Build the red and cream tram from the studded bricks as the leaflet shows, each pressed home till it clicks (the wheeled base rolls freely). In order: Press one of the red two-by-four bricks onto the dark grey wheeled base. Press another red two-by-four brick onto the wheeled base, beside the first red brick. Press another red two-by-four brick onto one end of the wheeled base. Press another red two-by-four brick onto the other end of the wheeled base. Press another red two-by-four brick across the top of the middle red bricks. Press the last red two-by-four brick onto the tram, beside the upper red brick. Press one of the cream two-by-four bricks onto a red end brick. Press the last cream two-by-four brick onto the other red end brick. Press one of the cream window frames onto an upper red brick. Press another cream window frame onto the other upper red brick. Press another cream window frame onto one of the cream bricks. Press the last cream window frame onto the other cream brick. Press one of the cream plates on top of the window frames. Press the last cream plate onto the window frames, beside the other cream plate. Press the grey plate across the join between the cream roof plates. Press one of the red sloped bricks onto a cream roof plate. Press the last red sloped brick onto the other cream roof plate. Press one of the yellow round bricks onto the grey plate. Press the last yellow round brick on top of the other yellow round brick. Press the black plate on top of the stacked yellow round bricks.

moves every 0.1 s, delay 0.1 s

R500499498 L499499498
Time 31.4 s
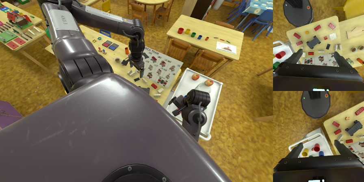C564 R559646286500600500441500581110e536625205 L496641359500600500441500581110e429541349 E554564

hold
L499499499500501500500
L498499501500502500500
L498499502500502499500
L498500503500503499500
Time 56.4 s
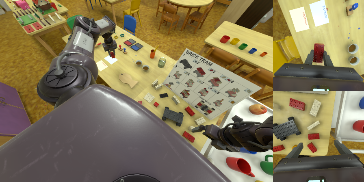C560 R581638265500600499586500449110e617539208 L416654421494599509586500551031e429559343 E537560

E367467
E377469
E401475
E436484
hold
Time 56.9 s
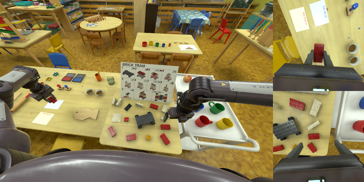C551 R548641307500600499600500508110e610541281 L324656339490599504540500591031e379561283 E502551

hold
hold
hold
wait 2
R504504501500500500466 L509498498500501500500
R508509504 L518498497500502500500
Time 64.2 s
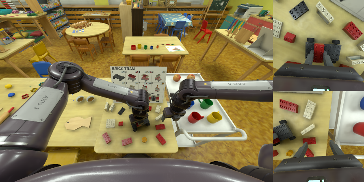C550 R549649313500600500599500511076e608546286 L498660315496599510593500536031e436557313 E499550

L497510498
L497506498
L497502498
L498501498
hold
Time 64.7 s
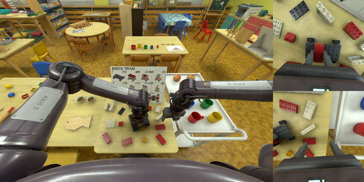C550 R549649313500600500599500511076e608546286 L498660314496599510593500536031e436556312 E499550

hold
hold
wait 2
L499501499500500500540
L499501499500500500540
L499501499500500500540
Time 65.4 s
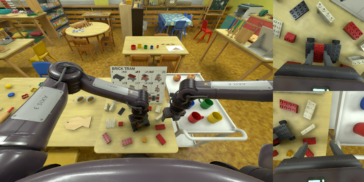C551 R549649313500600500599500511076e609545286 L498660314496599510593500536031e436556312 E499550

L499501499500500500540
L499501499500500500540
L499501499500500500540
L498501499500500500540
L498501499500500500540
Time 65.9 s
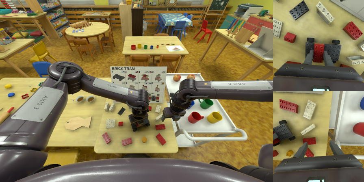C550 R549649313500600500599500511076e609546286 L498660314496599510593500536041e436556312 E499550

L499501499500500500527
hold
hold
hold
R498500499 L498499499
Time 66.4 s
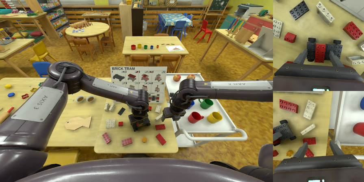C550 R549649313500600500599500511076e609546286 L498660314496599510593500536076e436556312 E499550

R497501498 L497493498500498500500
R494503496 L493484496500492500500
R490506494 L486476493499484500500
R487508492 L480471490499476499500e483475497
R484510492e488503514 L475469487499470499500e483462495
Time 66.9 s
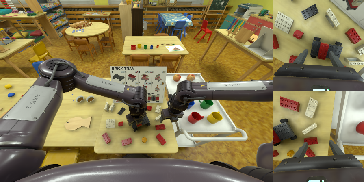C551 R546651311500600500599500511076e607546288 L493652312495600508585500552076e431554312 E499550

R484511491 L471471485499468499500e476469493
R485511492 L468478484499467498500e471475490
R487511493 L465487482498467498500e466485488
R491508495 L462493481499467499500e461495486
R494506495 L461498480499467499500e457502483
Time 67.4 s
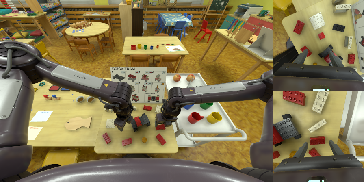C551 R539658307500600500599500511076e601550294 L476641303495600503539499592076e417539307 E499550

R497504497 L461502480499467498500
R498503499 L463508482500467498500
L467516483500467499500
L471522485500468499500
L475526487500470499500
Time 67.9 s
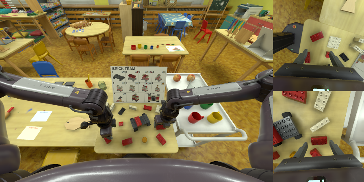C550 R538660307500600500599500511076e600551296 L457645294498600500475500597076e394543296 E499550

L479526490501474499500
L484524492501479499500
L488519493500485499500
L493513496500491499500e491511491
L497508498501496500500e496509495
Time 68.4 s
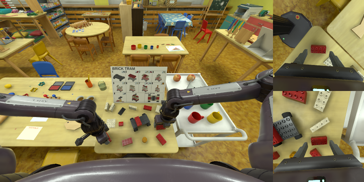C550 R538659307500600500599500511076e600551296 L447658290500600500438500578076e382554285 E499550

Le499506498
L500500500500500500500
L500501499
hold
hold
L501499499
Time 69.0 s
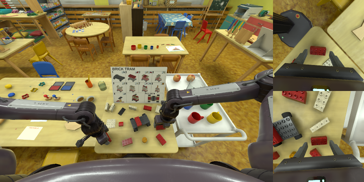C550 R538660307500600500599500511076e599552296 L446661289500600500437500577076e381557284 E499550

R501499499 L502499499
hold
hold
hold
R501504498
R502510498
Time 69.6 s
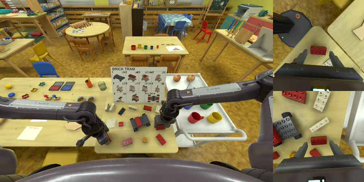C550 R538661307500600500599500511076e600552296 L447660289500600500437500578076e381557285 E499550

R502514498
R501516499
R500513499
R500507499
R500503499
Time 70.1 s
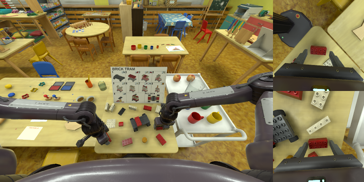C550 R538668306500600500599500511076e599556297 L447660289500600500437500577076e381557285 E499550

hold
hold
hold
R500499500501500500460
R500499500501500500460
R501499499500500500460
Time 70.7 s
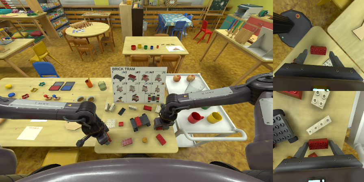C550 R538668306500600500599500511076e599556297 L447660289500600500437500577076e381557285 E499550

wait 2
R500500499500500500460
R500500499500500500490
R500500499500500500490
R499497500500502500490
R497491500500504500500
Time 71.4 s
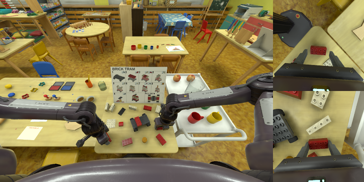C550 R539668306500600500599500511063e599556297 L447660289500600500437500577076e381557285 E499550

R492484502500509500500
R484479504500518500500
R478476506500525500500
R474475508500530500500
R472478508500533500500e478495513
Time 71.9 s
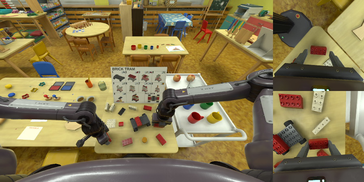C550 R532659309500600500599500485063e596554299 L447660289500600500437500577076e381557285 E499550

R472482508500533500500e476496514
R472487509500533500500e476500513
R473492509500533500500 L501499499
R474497508500532500500
R476503507500529501500
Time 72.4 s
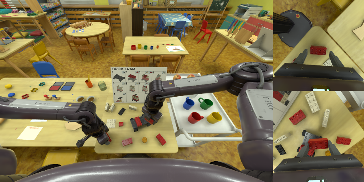C550 R515651314500600500566500425063e581554307 L447661289500600500437500577076e382557285 E499550

R480509506500524501500
R486514504500517500500
R492515502501510500500
R498512500501505500500
R501508499
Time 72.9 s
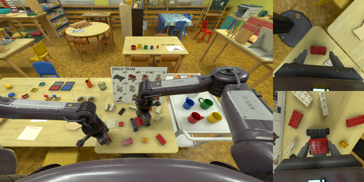C551 R507656317500600500537500407063e574560309 L447661289500600500437500577076e382557285 E499550

hold
hold
hold
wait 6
R500500499
R499501498499499500500
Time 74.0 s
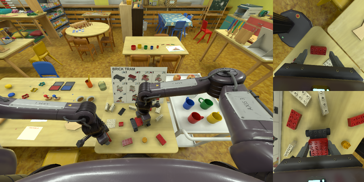C551 R507659317500600500536500407063e574561309 L447661289500600500437500577076e382557285 E499550

hold
R500501499
R501502499
R501503499 L501500500
R501505499 L502504501
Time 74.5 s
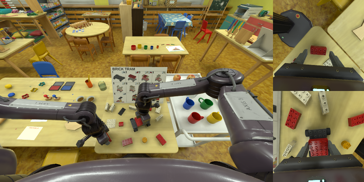C551 R506660317500600499537499407063e573562309 L447661289500600500437500577076e382557285 E499550

R501507499 L504509501
R501510499 L503514501
R502513499500500500500 L502516501
L501513501
L501508500
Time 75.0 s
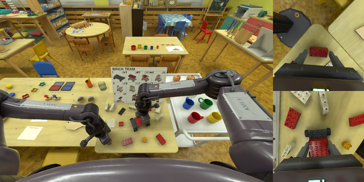C550 R506661318500600500537500407063e573563310 L448667291500600500437500577076e384561288 E499550

R502505499
R502501499
R501500499e499497501
hold
L500499498
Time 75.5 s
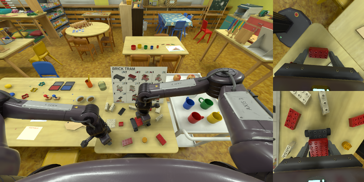C551 R506660317500600500537500407063e573561309 L448668290500600500437500577076e384561287 E499550

hold
hold
hold
R501500499500500500513 L501500499500500500460
L501499499500500500460
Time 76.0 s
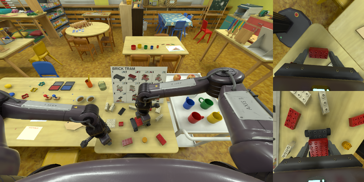C551 R506660317500600500537500407063e573561310 L448668290500600500437500577076e384561287 E499550

L501499499500500500460
hold
L500500499500500500460
L500500499500500500490
R500496499 L502497500500500500490e503497503
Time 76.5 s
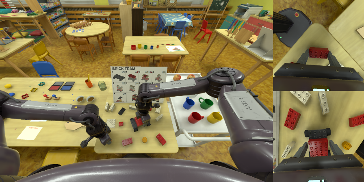C551 R507660317500600500537500407076e573561310 L448668290500600500437500577063e384561287 E499550

R500491500 L505492501500501500490e506494506
R502482503500497500500 L514487506501503500500
R505473507500493500500 L526484512501505500500
R510473517500485500500e504470499 L536484517500507501500
R515482529500475501500e504468498 L543484521500509501500
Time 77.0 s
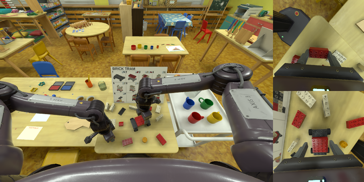C550 R508651320500600500544500410076e575557310 L456662294500600500441500581063e389559292 E499550

R517491537500469501500 L546483522500510500500
R518499538500467500500 L546483521500510500500
R516507534501468500500 L544485520500509500500e542492520
R513516527501471500500e496507502 L541487519500508499500e539491517
R510520520500475500500 L535494516501507499500
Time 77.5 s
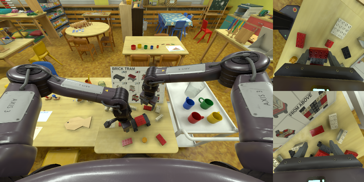C551 R516650339500600500586500450076e575546308 L481654306500600500457500590063e412555307 E499550

R507521514500480500500 L525506512501505500500
R504516510501487500500 L514512507500503500500
R502512504501493500500 L505512502
R500507500 L500508499
hold
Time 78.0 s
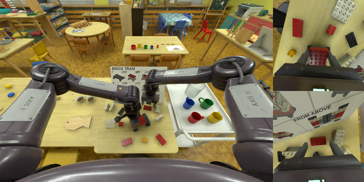C551 R519660345499600500597500475076e572551309 L490657310500600500463500593063e424557310 E499550

R499499499500500500500
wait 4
L499500499
hold
L499499499
hold
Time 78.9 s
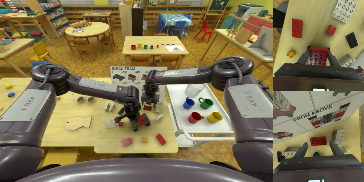C551 R519660345499600500597500475076e572551310 L490658310500600500463500593063e424557310 E499550

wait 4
L501500500
L503500501500501500500
L503500500
L502500500
L502500500500500499500
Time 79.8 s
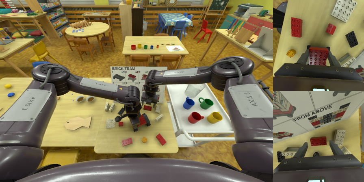C551 R519660345499600500597500475076e572551310 L491658311500600500464500593063e425557310 E499550

L502501500
hold
L500501499
L500502499
R500500499 L500503499
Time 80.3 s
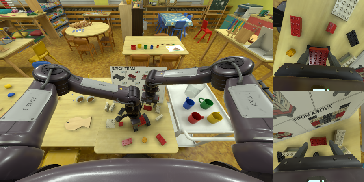C551 R519660345499600500597500475076e572551310 L492659311501600500464500593063e425558310 E499550

R500504497 L499504499
R499509496500499500500 L499508499
R498514497 L499511499
R499516498 L498512498
R500513499 L497511498
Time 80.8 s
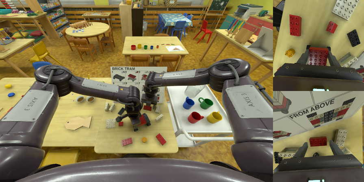C550 R519664345500600499597500476076e571554311 L492660312501600500464500593063e425559311 E499550

R500508500 L497510498
R499503500 L497506498
L497502498
L498501498
hold
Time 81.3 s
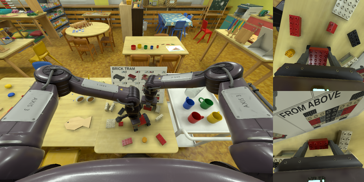C551 R519668344499600499597500476076e570556311 L492660312501600500464500593063e425559311 E499550

hold
hold
R500500499500500500460 L499501499500500501513
R500500499500500500460
R500499499500500500460
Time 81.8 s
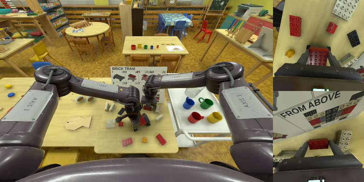C551 R519668344499600499597500476076e570556310 L492660311501600500464500593063e425559311 E499550

R500499499500500500460
R500499499501500500490 L500499499
R500499499501500500490
R500499499500500500490 L500498499
L500493499500501500500
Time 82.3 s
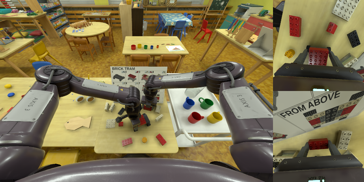C551 R519668344499600500597501476063e571556310 L492660311500600500464500593076e425559311 E499550

L499485498500504500500
R500494498500502500500 L497475494500512500500
R499488495500504500500 L496468489500521500500e493474499
R498479489500511500500 L495465486500528500500
R498473482500520499500 L494467483500532500500e495468496
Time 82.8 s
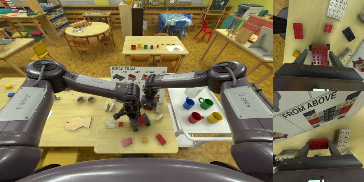C551 R519666343499600499596501473063e572555310 L491650309500600500482500598076e423552310 E499550

R497472476500526499500 L492474478500533500500e497466494
R496473473500530500500 L490482474500534500500e495475494
R496478472499532500500 L488494471500534500500e495489496
R496487472499531500500 L488506470500534500500e497499499
R496497474499528500500 L490517474500534500500e500511502
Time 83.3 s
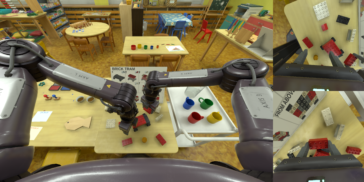C550 R517652331499600500571500430063e580552308 L486638297501600501545499589076e420538308 E499550

R497504478499525500500 L493525479500533500500e503518504
R497512484500519500500 L495529484500531500500
R499517489500512500500 L495530488500529501500
R499515494e497507501 L496527491500524500500
R499510498 L497522492500518500500
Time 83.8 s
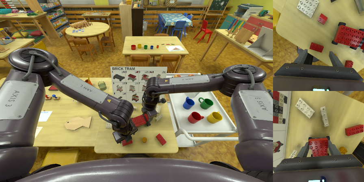C551 R515656320499600499536500407063e581557307 L482653286500600500591500542076e424547310 E499550

R499504500500500500500 L498516495500512500500
R500501499 L499511497500506500500
L500505498500502500500
L500501499
hold
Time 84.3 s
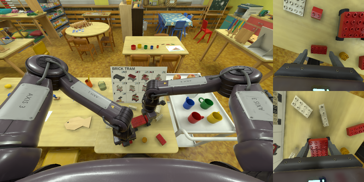C551 R515658320499600499536500407063e581558307 L481660284500600500596500527076e425550311 E499550

hold
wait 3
R498499499
R497499498
R496499498501500500500
R497500498
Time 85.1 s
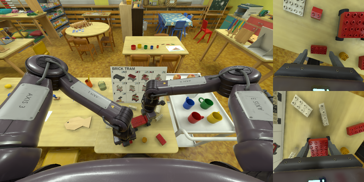C551 R514658320499600500536500407063e580558307 L481660284500600500596500528076e425550311 E499550

R498500498
R498501498
hold
R499501499
R499502499
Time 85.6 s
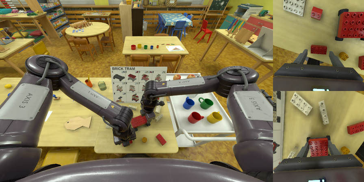C551 R513658320499600500536500407063e579558308 L481660284500600500596500528076e425550311 E499550

R500503499 L500500499
R501506500 L500505499
R501509500 L500510499
R501512500 L501514499
R501514500 L500516500
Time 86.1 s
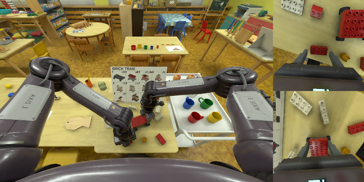C550 R513660321499600500536500407063e579559308 L481663285500600500596500528076e426552312 E499550

L500512501
L500507500
R502507500 L500503500
R502502500
hold
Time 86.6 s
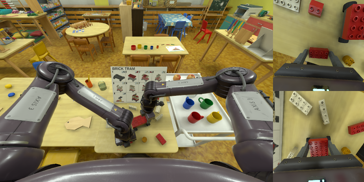C550 R513660320499600500536500407063e579559308 L481668285500600500596500528076e427556312 E499550

R500501499
hold
hold
hold
hold
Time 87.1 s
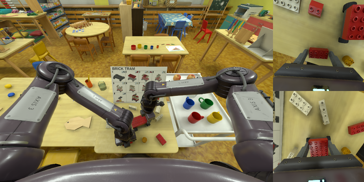C550 R513660320499600500536500407063e579559308 L481668284500600500596500528076e427556311 E499550

hold
hold
hold
R500501499501500500513 L500500499500500500460
L500500499500500500460
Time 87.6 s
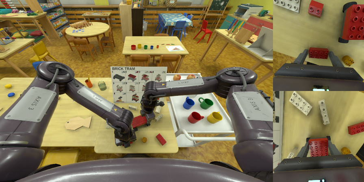C550 R513660320499600500536500407063e579559308 L481668284500600500596500528076e427556311 E499550

L500500499500500500460
hold
R500500499500500500500 L499500499500500500460
L499500499500500500490
R500496499 L500500499501500500490
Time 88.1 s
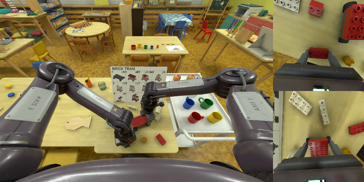C551 R513660320499600500536500407076e579559307 L481668284500600500596500528063e427556311 E499550

R500490500 L500500499501500500490
R501480498
R504468494500499500500
R511468484500497500500e516480493
R521481470500495500500e522484489
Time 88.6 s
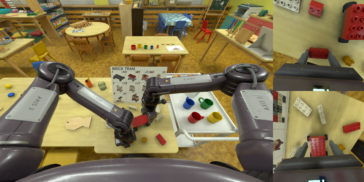C551 R515650318499600500537501407076e582555306 L481668284500600500596500528063e427556311 E499550

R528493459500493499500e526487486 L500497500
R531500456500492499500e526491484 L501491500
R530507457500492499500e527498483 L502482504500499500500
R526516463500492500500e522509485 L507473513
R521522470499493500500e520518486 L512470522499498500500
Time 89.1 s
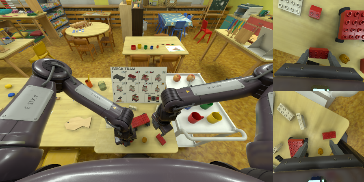C550 R530649296499600501550501413076e596550299 L482663286500600501596500528063e426554311 E499550

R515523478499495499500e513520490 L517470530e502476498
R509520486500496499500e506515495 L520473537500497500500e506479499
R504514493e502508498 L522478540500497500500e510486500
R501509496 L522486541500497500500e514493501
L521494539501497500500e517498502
